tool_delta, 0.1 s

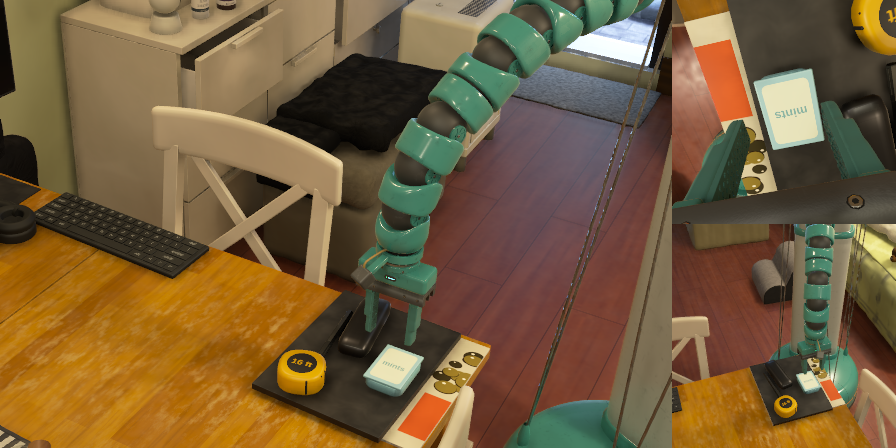R 126 1030 1305, -3 100 -5, -88 0 47, 56. Camera 1167, 2 54 84, 100 -4 0

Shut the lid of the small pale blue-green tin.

R497500486500495500540
